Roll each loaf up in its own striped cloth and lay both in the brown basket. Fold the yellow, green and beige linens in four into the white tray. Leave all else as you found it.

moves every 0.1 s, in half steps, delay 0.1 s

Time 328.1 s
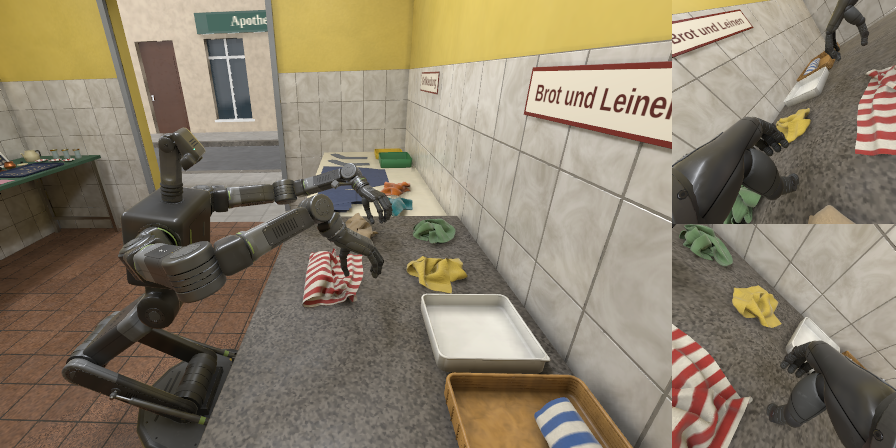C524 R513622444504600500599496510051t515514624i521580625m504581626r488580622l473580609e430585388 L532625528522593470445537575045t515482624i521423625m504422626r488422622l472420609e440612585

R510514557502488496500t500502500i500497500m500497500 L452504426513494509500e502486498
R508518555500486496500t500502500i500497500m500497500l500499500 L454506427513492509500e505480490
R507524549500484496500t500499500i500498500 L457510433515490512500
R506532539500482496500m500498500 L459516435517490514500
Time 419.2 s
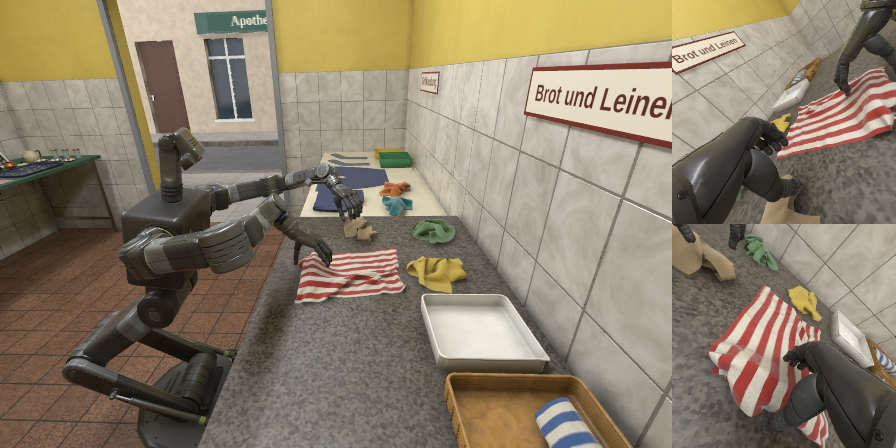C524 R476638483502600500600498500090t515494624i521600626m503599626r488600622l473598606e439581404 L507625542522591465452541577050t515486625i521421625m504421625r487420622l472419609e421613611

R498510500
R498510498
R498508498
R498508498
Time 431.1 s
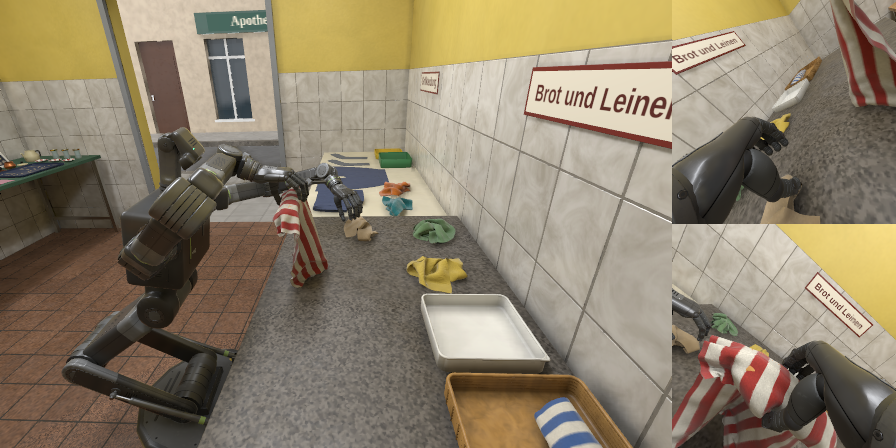C524 R470586481543590502590457503059t516499624i521574626m504572626r487571622l473568609e424560400 L507625542522591465452541577050t515486625i521421625m504421625r487420622l472419609e421613611

R538538498498500514500
R540538498499500512500
R540534500501500510500
R542534501501500510500
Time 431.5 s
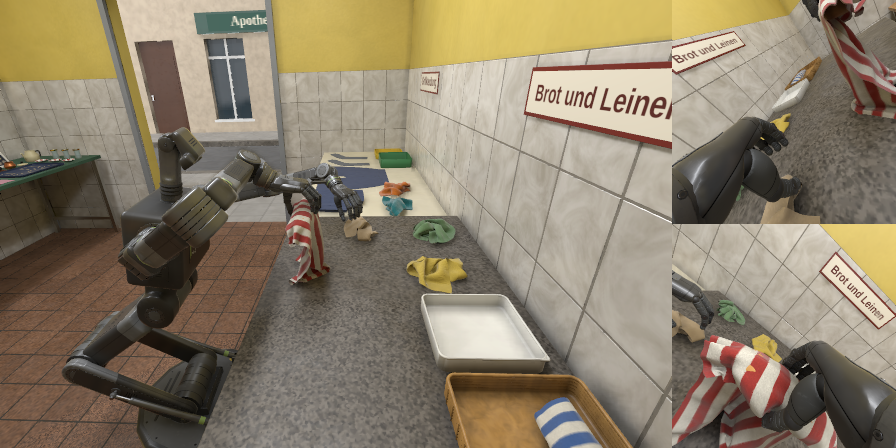C524 R478595481533594501594467504059t516499624i521574626m504572626r487571622l473568609e429565401 L507625542522591465452541578050t515486625i521421625m504421625r487420622l472419609e421613611

R542534501499500510500
R542534499499500510500e515514510
R542532499501500510500e515516510
R542530499501500508500
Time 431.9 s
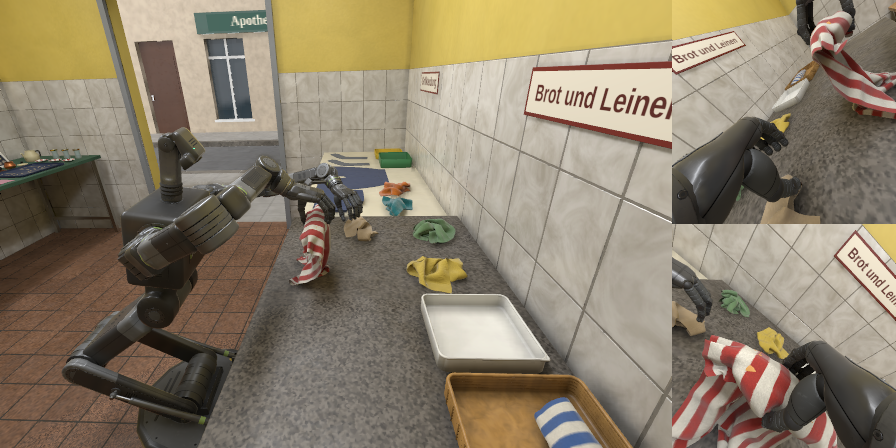C524 R487603482525597501597475504059t516499624i521574626m504572626r487571622l473568609e433569403 L507625542522591465452541577050t515486625i521421625m504421625r487420622l472419609e421613611

R542532501499500508500
R542532501499500508500
R542532501501500506500
R542532499501500506500
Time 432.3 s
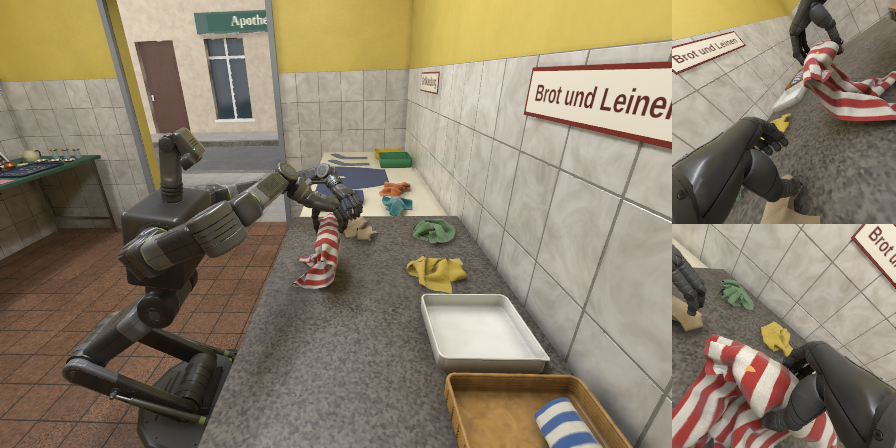C524 R497610482519598500598481504059t516499624i521574626m504572626r487571622l473568609e437573406 L507625542522591465452541577050t515486625i521421625m504421625r487420622l472419609e421613611

R542534499499500506500
R542532499499500506500
R542532501500500504500
R542532501501500506500
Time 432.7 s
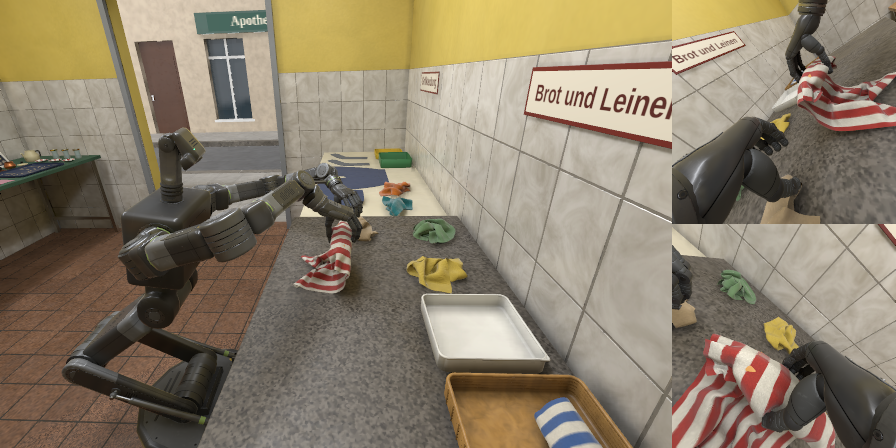C524 R507618482514599500599486504059t516499624i521574626m504572626r487571622l473568609e440578410 L507625542522591465452541578050t515486625i521421625m504421625r487420622l472419609e421613611

R542532499501500506500
R544532499500500504500
R544530501500500502500
R544528501500500502500
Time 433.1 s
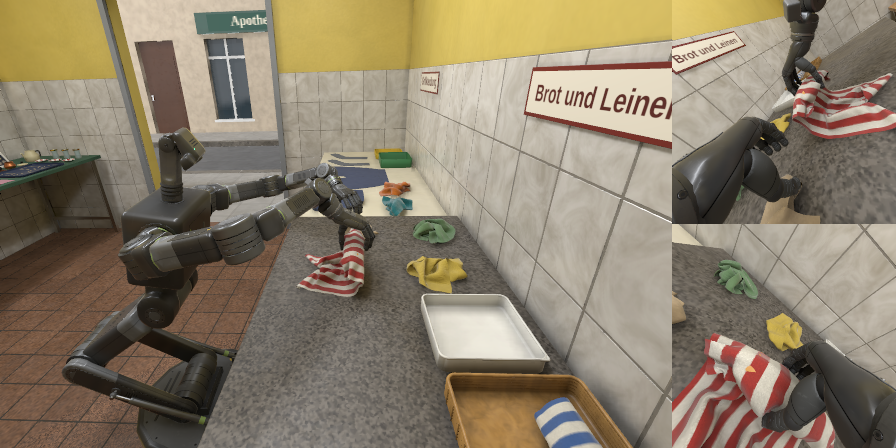C524 R516626483510600500599490504059t516499624i521574626m504572626r487571622l473568609e444583415 L507625542522591465452541578050t515486625i521421625m504421625r487420622l472419609e421613611

R542530499500500502500
R542530499500500502500
R544530499500502504500
R544530501
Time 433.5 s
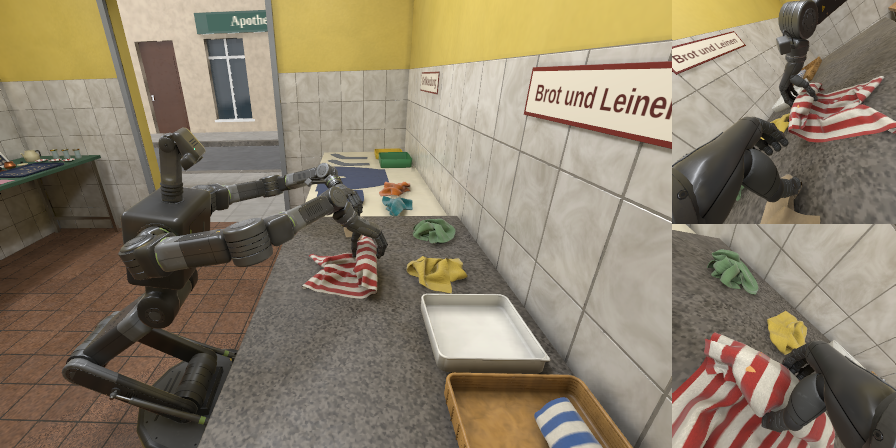C524 R526633483507600500600493504059t516499624i521574626m504572626r487571622l473568609e447588422 L507625542522591465452541578050t515486625i521421625m504421625r487420622l472419609e421613611

R540532500502500502500
R536530498502500502500
R532528498500500502500
R524522499
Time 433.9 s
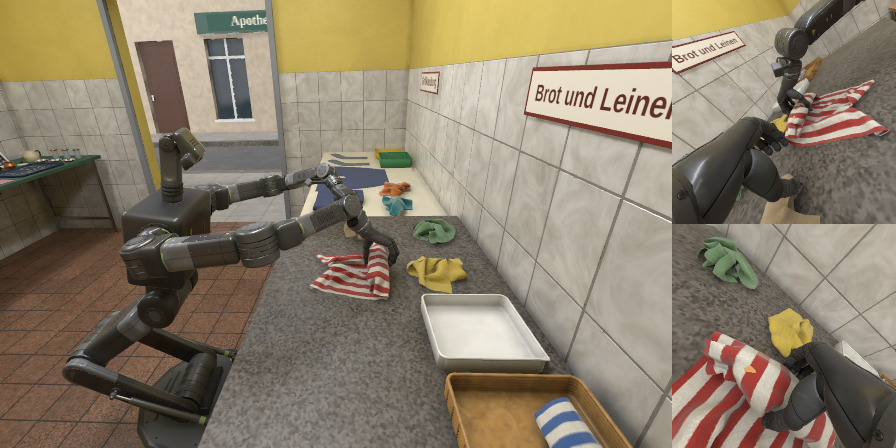C524 R535640483504600500600496504059t516499624i521574626m504572626r487571622l473568609e450594429 L507625542522591465452541578050t515486625i521421625m504421625r487420622l472419609e421613611

R516514500500500500500
R506506499
hold
hold
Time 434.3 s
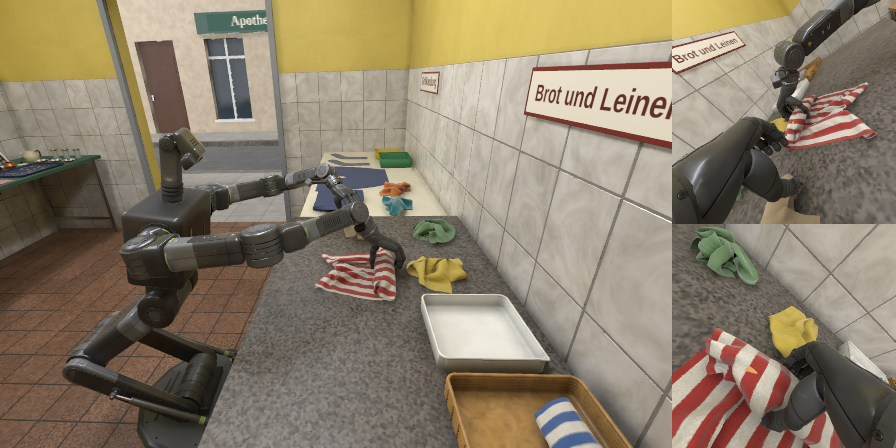C524 R538644484504600500600496504059t516499624i521574626m504572626r487571622l473568609e450596432 L507625542522591465452541577050t515486625i521421625m504421625r487420622l472419609e421613611

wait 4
R498500498
R498504498
R498508500
R498508500
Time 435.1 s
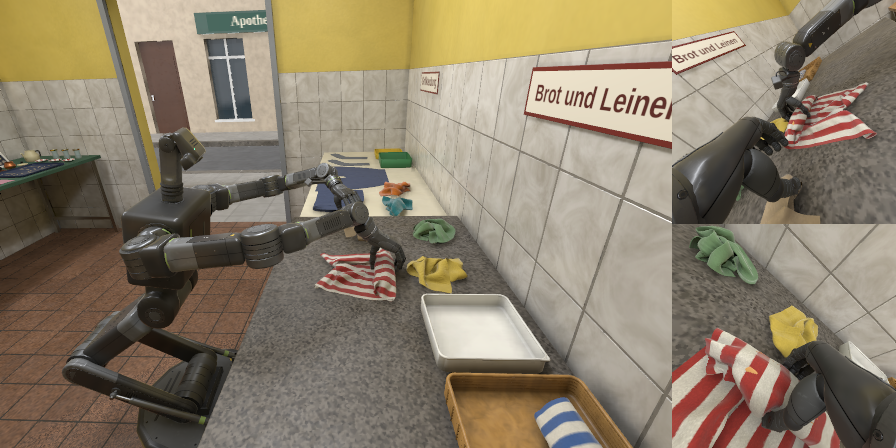C524 R538645484504600500600496504059t516499624i521574626m504572626r487571622l473568609e450596432 L507625542522591465452541577050t515486625i521421625m504421625r487420622l472419609e421613611

hold
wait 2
R498498498i500492499
Rt499514501i500498500m500500499r500503500l499506501
Rt499508501i500509500m500511500r500513500l499517501
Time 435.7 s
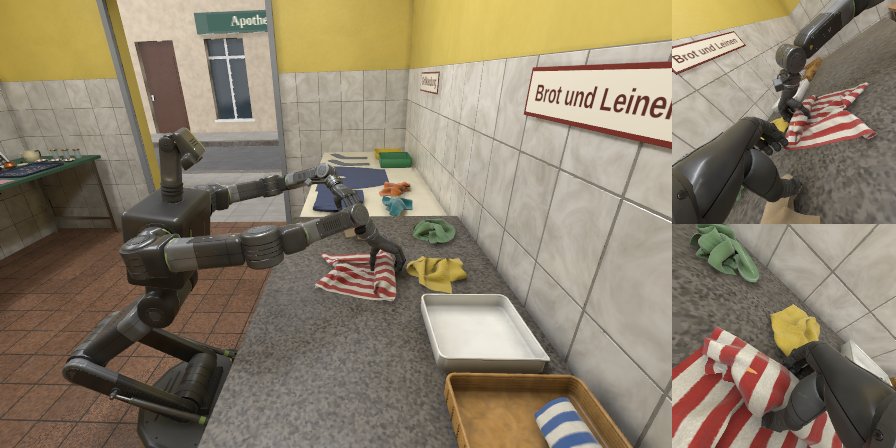C524 R539646484504600500600496504059t517499624i521574626m504572626r487571622l473568609e450597432 L507625542522591465452541577050t515486625i521421625m504421625r487420622l472419609e421613611

Rt498504500i500516500m500515500r501518500l499523499
Rt499501500i500515499m500516499r500517499l501517498
Rl501508498
Rt500499500i500503500m500505500l501503499
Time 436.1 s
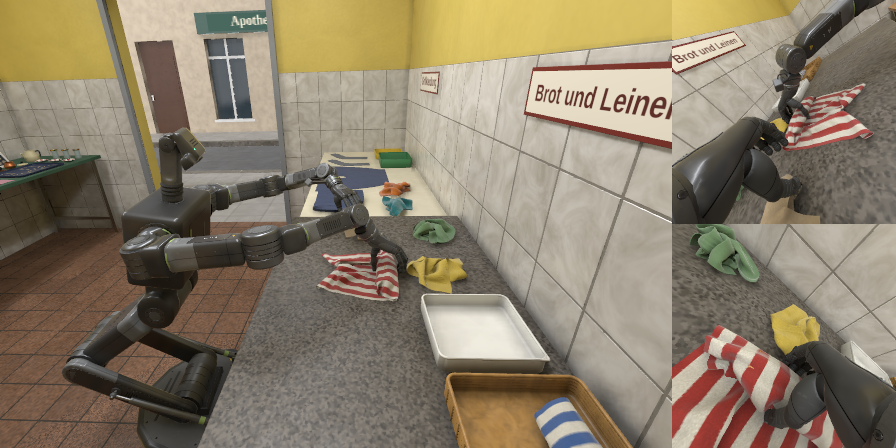C524 R539646484504600500600496504071t515503624i521590626m504589625r487590622l472592608e450597432 L507625542522591465452541577050t515486625i521421625m504421625r487420622l472419609e421613611

Rr500501500
Ri500499500
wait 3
R494488497
R492476497
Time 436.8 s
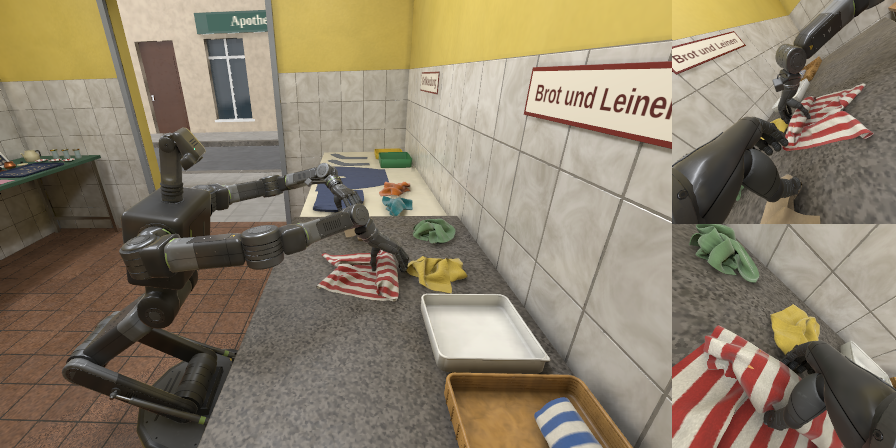C524 R538645484504600500600496504074t515502624i521591625m504592626r487592621l473593608e450596432 L507625542522591465452541577050t515486625i521421625m504421625r487420622l472419609e421613611

R490460499
R490452499502500502500
R490450497
R492454497
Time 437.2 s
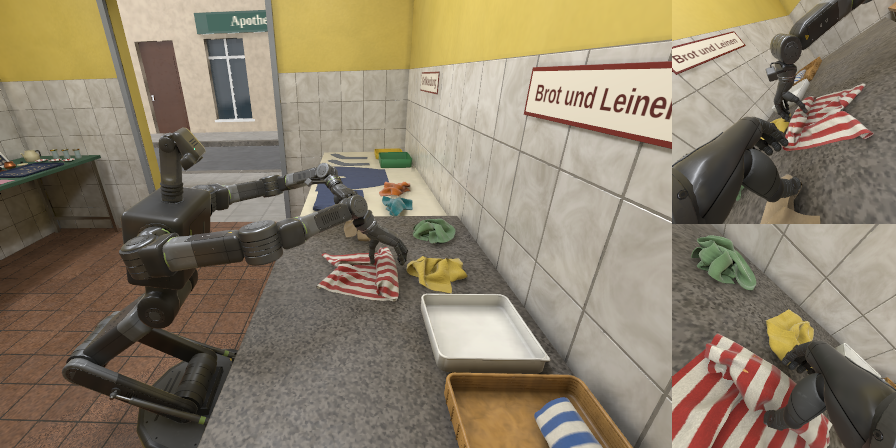C524 R537636484503600501600497504074t515502624i521591625m504592626r487592621l473593608e450592431 L507625542522591465452541577050t515486625i521421625m504421625r487420622l472419609e421613611

R494460497
R496472500
R496484498
hold
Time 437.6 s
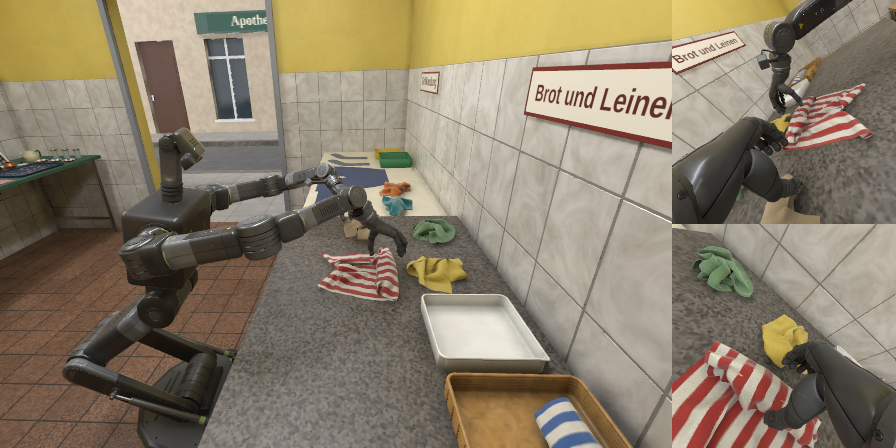C524 R536630484503600501600497504074t515502624i521591625m504592626r487592621l473593608e449589431 L507625542522591465452541577050t515486625i521421625m504421625r487420622l472419609e421613611

R498498498
hold
hold
R483490488500498500500t500503500i500497500m500497500r500497500l500498501 L489498493504494502500t500502500i500498500m500498500r500498500l500498500
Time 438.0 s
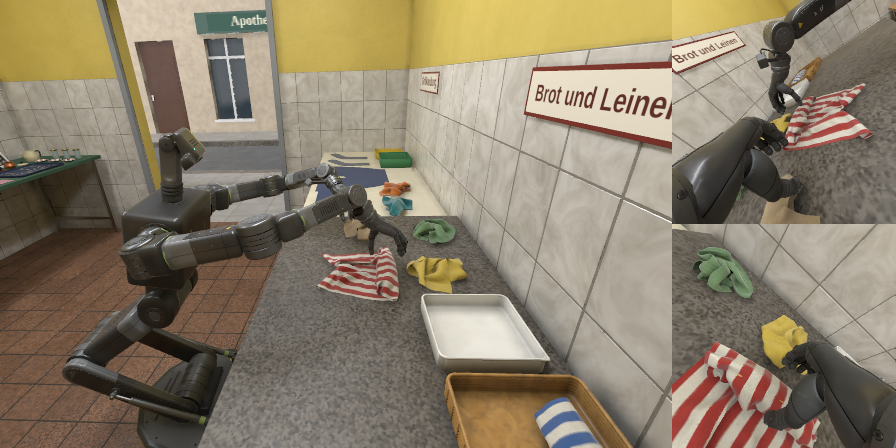C524 R536630484503600501600497504074t515502624i521591625m504592626r487592621l473593608e449589432 L507625542522591465452541577050t515486625i521421625m504421625r487420622l472419609e421613611

R467482474498494500500t500508500i500494500m500492500r500495500l500492501 L479500486507490507500
R450474460500492500500t500505500m500490500r500495500l500496501 L470500479509484509500l500498500
R437474453500492500500t500504500i500495500m500495500r500495500l500495500 L464500476511480509500
R431480450500490502500t500504500i500495500m500496500r500495500l500497500 L460502476513480511500
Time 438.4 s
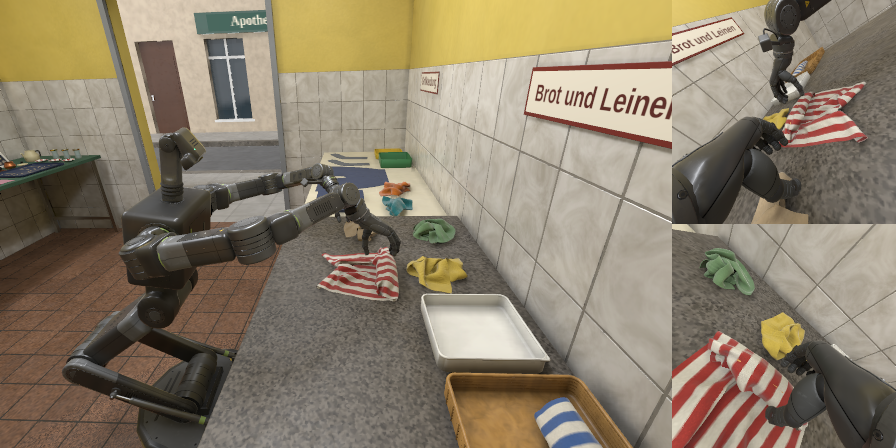C524 R527626477503600500600497509061t515508624i521585625m504583626r487587621l473587609e446586417 L502626539519594473441533574054t515487625i521419625m504419625r487419622l472416609e419609613

R429488454500490502500r500495500 L461502474511480513500
R427494454500492502500t500503500i500498500 L463504474511480513500
R427498454500494502500t500501500e461490429 L463504474513480513500
R424500455500494504500e459494433 L461502474513480513500e509470491
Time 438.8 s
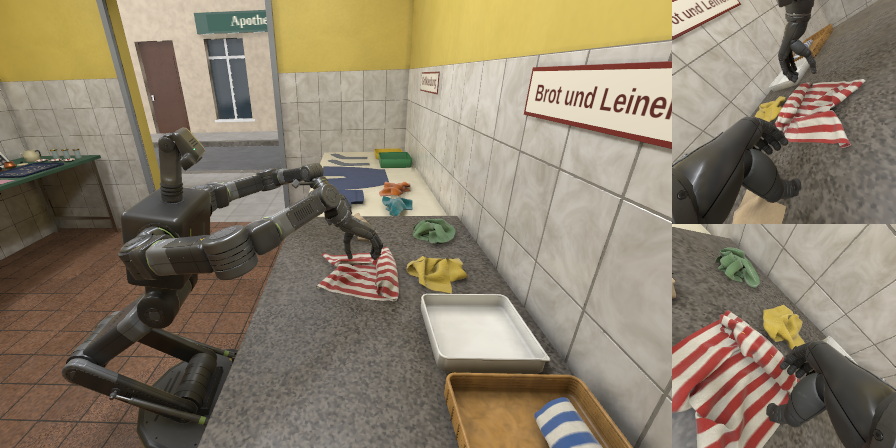C524 R512625467503600500599497514054t515512624i521582625m504581626r487582621l473584609e438584400 L494627534513598484428521567054t515488625i521419625m504419625r487419622l472416609e419605613

R424504457500494504500 L461500474513478511500
R424506459500494502500 L463502474513478511500
R426510462500494502500 L462504476511480513500
R433514467 L466502478511482511500
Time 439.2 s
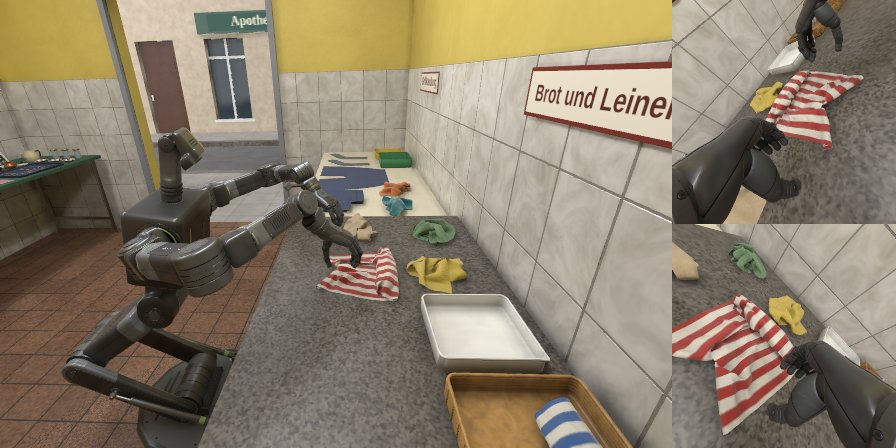C524 R496627458502600500598498519054t515512624i521582625m504581626r487582621l473584609e429586387 L486628529506600494417508556054t515488625i521419625m504419625r487419622l472416609e421599610

R439516471500496502500 L470502481509484511500
R452514479500496502500 L475500485507486507500
R466510484 L481502490505490507500
R481504494 L490500495
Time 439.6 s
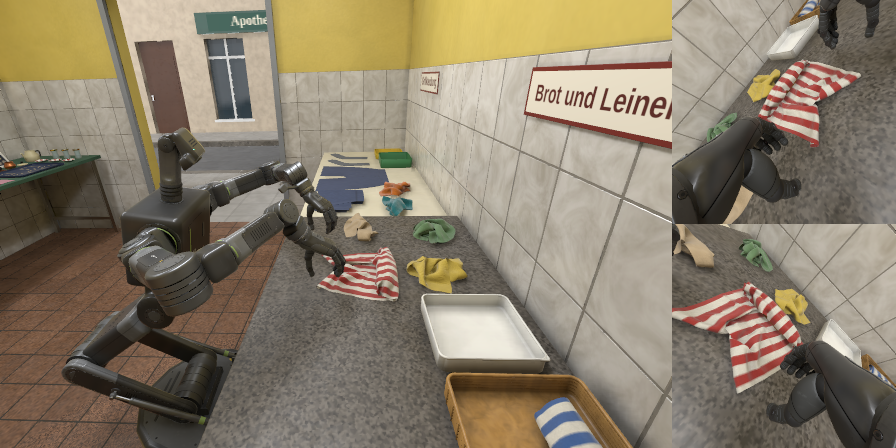C524 R486630453501600500598499521054t515512624i521582625m504581626r487582621l473584609e422588379 L480629525500600500412500547054t515488625i521419625m504419625r487419622l472416609e424596607

hold
hold
R500498500
R498500500 L498498498
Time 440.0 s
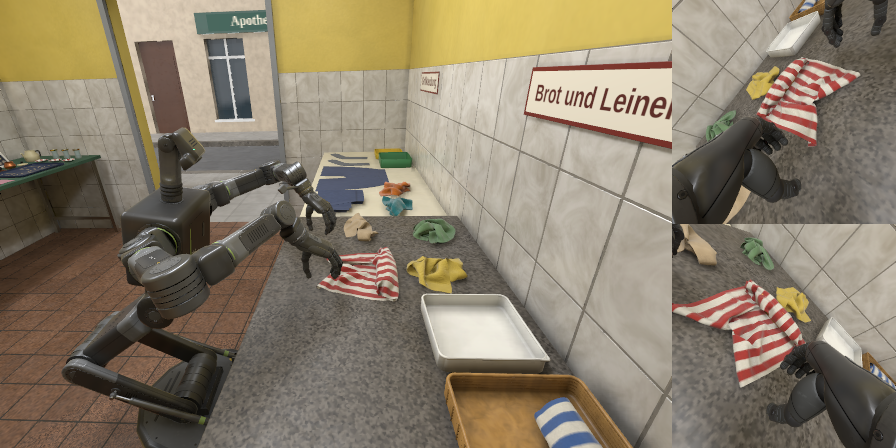C524 R486630453501600500598500521054t515512624i521582625m504581626r487582621l473584609e422588379 L480629525499600500412499547054t515488625i521419625m504419625r487419622l472416609e425596606

R497506508 L501506490
R498516516 L506516479
R499526526 L514528465500502500500
R500530532500498500500 L517536456500504498500
